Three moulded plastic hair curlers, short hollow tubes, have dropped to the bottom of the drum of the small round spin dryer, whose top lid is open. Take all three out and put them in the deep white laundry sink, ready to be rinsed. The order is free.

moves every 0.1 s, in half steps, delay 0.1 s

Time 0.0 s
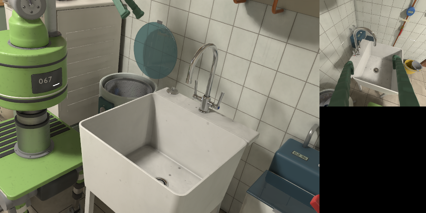C529 R483584585567565464468481407140e361478569

hold
R504508510501496501500
R508522527504492507496
R516538545506486510500
R522548561512480513490
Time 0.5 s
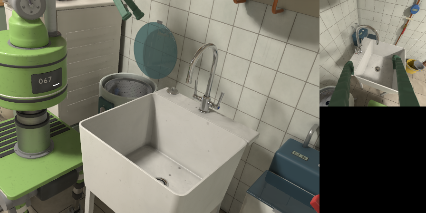C529 R485589590566569469474482405139e365477572

R521554569518478514500
R522556574522474513491
R524558575525472513500
R522556574528472510488
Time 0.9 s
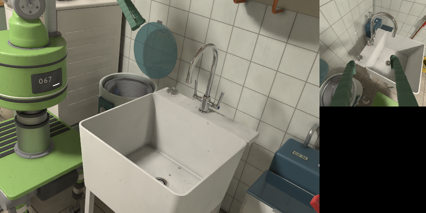C529 R490601606561579491493495400123e373476577

R524554572529472506500
R523554571530474503485
R521556572528474502500
R521554572527474500500
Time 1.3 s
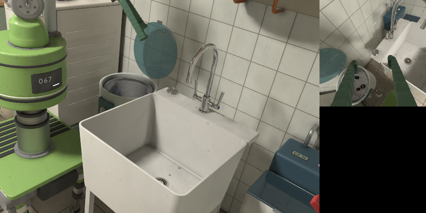C529 R496613622557580519512515402104e386477583

R522554574527474495489
R526556578527476492500
R529562581526476490482
R526566584523476487500
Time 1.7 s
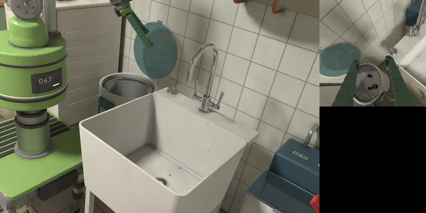C529 R501626639554572544530532410088e410483589

R523570584519476486486
R521572581514476485500
R517578576507478486491
R511584573498478491500
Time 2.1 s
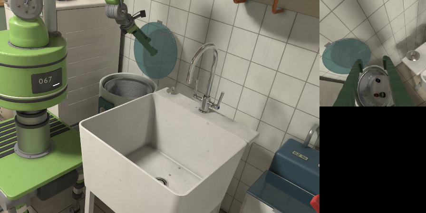C529 R506642657552562559548536420070e435499599

R506588570493478495500
R503590564487480498500
R499594559486480499500
R494596556484480500500
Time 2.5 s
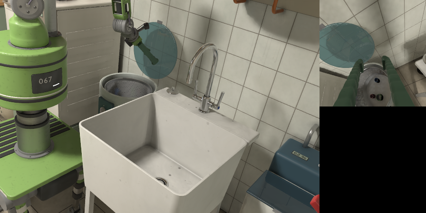C529 R507662671543566561561528426068e448514610

R490600549482482500500
R485602543482482500500
R482602540482482500500
R479602534481484503500
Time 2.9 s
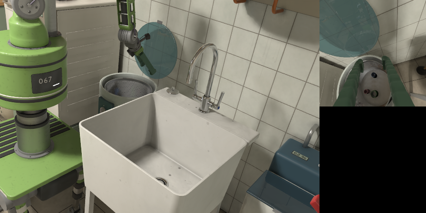C529 R504684681535574557571519432068e454530622

R475604532481484503500
R475604532480484502500
R477604531482484500500
R477602531483486499500
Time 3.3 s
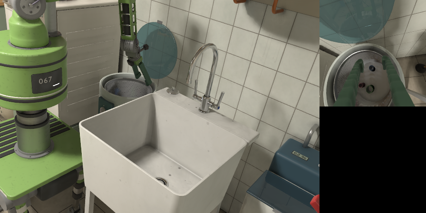C529 R499708688526583550579511439068e456546633

R475602530484486500500
R477602531486486499500
R478598530487488498500
R480588529490488498500
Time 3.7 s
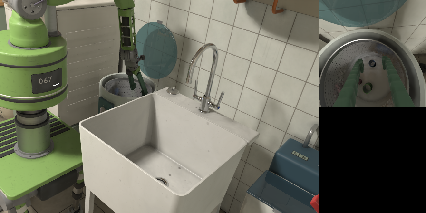C529 R494730695522588543585505447068e455565643

R484576525493490498500
R487562519496494498500
R491540514499496499500
R495518507
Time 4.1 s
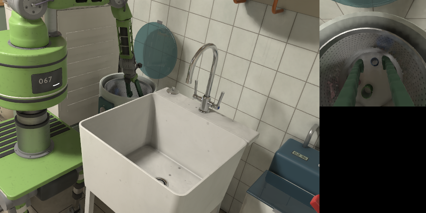C529 R491744700520589540588502452068e453578647

hold
hold
R504522499
R510546499501502499500
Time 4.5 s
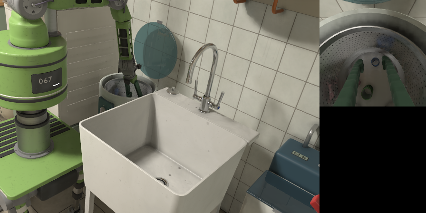C529 R491746700520589540588502452068e453581647

R513564502503502497500
R514570507
R511568509502500496500
R511560512503500495460
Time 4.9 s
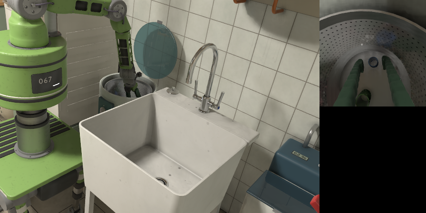C529 R494761701521589541588501452068e452597646

R508546512504500496460
R507534507504500496460
R504518504
R501504501501500499460
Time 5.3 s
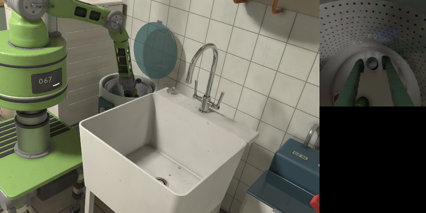C529 R495769703523587543588501452060e451606645

R500498500500500500460
R500500500500500500460
R500500500500500500460
R500500500500500500490
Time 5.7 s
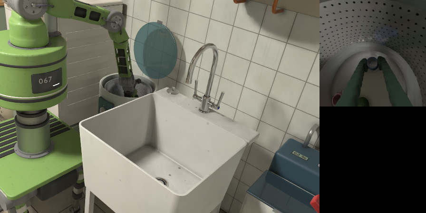C529 R495769703523587544588501452036e451606645

R500502500500500500490
R500502500500500500490
hold
hold
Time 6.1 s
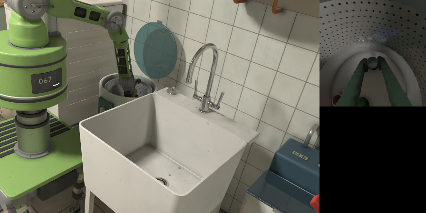C529 R495769703523587544588500452034e451606645

R496480498499500501500
R490458495497500503500
R489436494496500504500
R488424489497500505500
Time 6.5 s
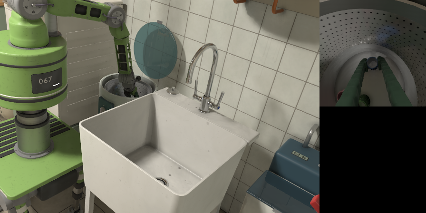C529 R494760702523588542588500452034e452596646

R488410481
R489402472501502507500
R492398467507506507500
R494400463511508506500
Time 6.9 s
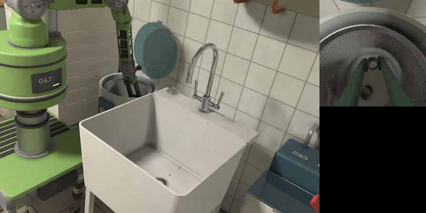C529 R492739696521588543586504450034e455574644

R495402459515508508500
R497402460518508508500
R500402457519510507500
R501404453522512507500
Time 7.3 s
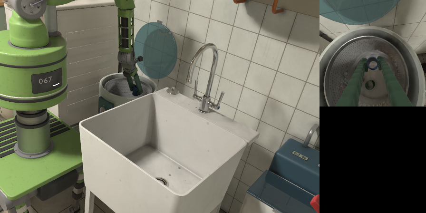C529 R491718687521583552582514444034e459555634

R503406449524514506500
R506408447522514504500
R509410444520514504500
R512414438515514502500
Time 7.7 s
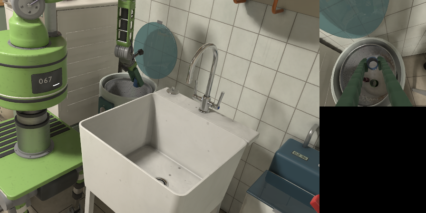C529 R492698675526574562575525439034e461540619

R515418433511514501500
R518422430506514498500
R522428425502514496500
R523434421500514497500
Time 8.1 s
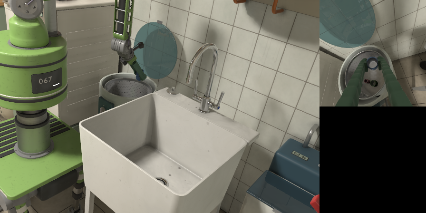C529 R496680660534570563568528432034e459526605

R525438417499514496500
R528442414500516494500
R528446411499518493500
R528452408498518494500
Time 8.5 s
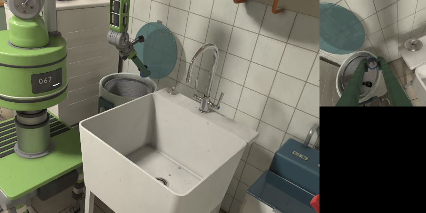C529 R502667641544569558561525425034e454514591

R529460405498518494500
R529468403498518494500
R530480401497520497500
R532490400497520497500
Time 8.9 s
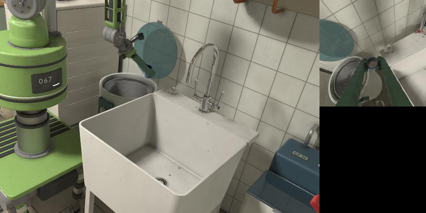C529 R508660619553568551551522417034e450508577

R533508401496518498500
R536526404496518498500
R537546412496516501500
R535562421496514504500
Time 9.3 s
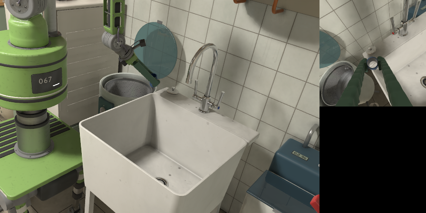C529 R516665598559568543540521411034e453513565

R535574431494510505500
R534580438491508505500
R532584445488504508500
R530588449487502509500
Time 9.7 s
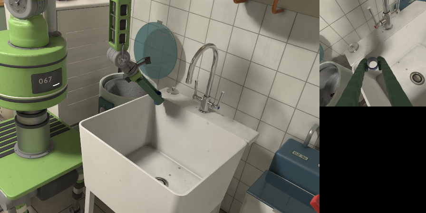C529 R523683584558573536535518408034e461527557

R530592455487500509500
R530594458487500509500
R529594461485500508500
R529594464484498509500
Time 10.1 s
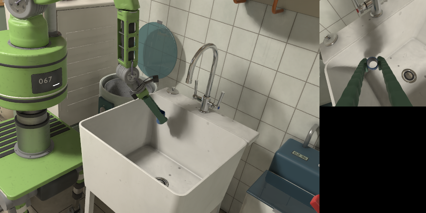C529 R530703575552580530535512407034e469543554

R528596465484498509500
R528594465485500508500
R525586468487500503500
R523574472489500502500
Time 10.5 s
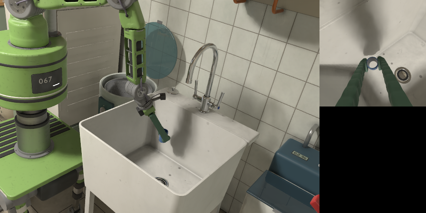C529 R535724567547585523536505407034e474560553

R518560478491500502500
R512548484493500501500
R506526492
hold
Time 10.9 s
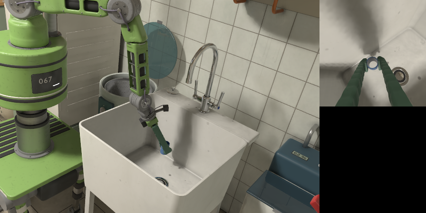C529 R538734564546587520537501407034e475570553

hold
R500500500
hold
R501512499
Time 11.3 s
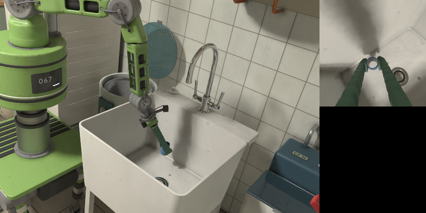C529 R538734564546587519537501407034e475570554

R504530496
R505548493
R506560492497500500500
R506562495
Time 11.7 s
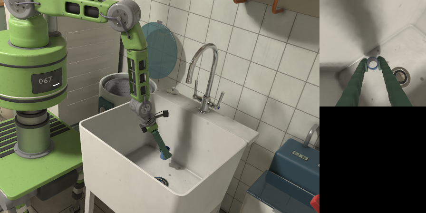C529 R539744562546587519537501407034e476579553

R503556497
R500544497
R500532497
R501520499499500499535
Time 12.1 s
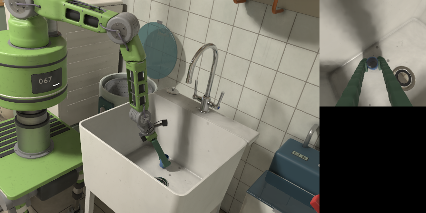C529 R540754562546587519537500407034e475590553

R500510500
hold
hold
hold
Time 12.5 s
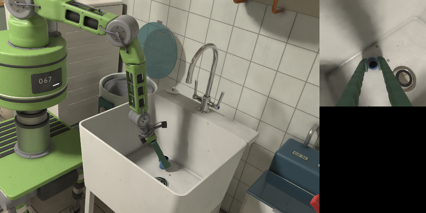C529 R540756562546587518537500407040e475591553

hold
hold
hold
hold
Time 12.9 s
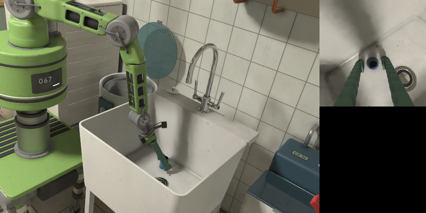C529 R540756562546587518537500407069e475591553

hold
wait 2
R500478500
R500454500501500501500
R501434501
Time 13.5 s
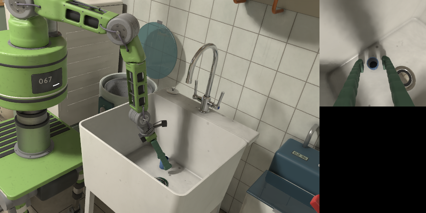C529 R540751562546587518537500407069e476586553

R498422504
R489410512503500500500
R482402522507500499500
R475402530511498498500
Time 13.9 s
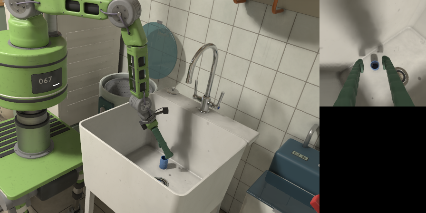C529 R538731564547586520536502407069e475567554

R471404536514498498497
R468406539519500497497
R469404541520500496496
R469404541520498496500
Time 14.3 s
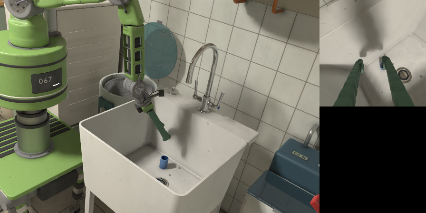C529 R531710572550582529536511407067e470548553

R468406542520498496496
R468406542520498496500
R469406543519496494500
R469408549519494494500
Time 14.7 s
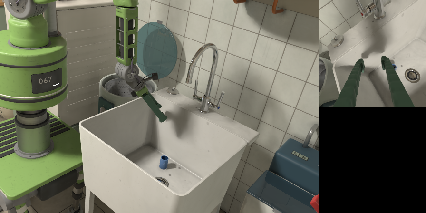C529 R524689581553575539538521410063e463532554

R468410552516494494497
R468414558513490494500
R468418563509486492500
R469426570503482492500
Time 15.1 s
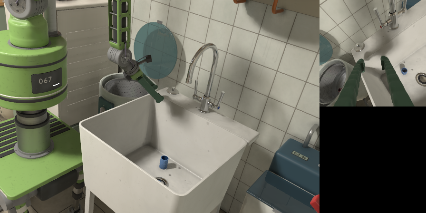C529 R517670594554569548544526414060e455518558

R468434579499478490500
R470452590498474491500
R474472598498472494500
R478494602498472494500
